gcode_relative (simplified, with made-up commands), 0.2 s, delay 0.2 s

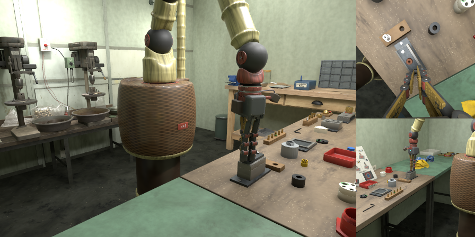R 592 -99 906, 0 0 -100, 90 -44 0, 8. Base. Camera 963 -682 1174, -74 63 -23, 65 76 -1

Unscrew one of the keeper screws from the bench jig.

G91 G1 X1.8 Y0.0 Z-0.7 A-0.1 B0.0 C20.6 S0.0
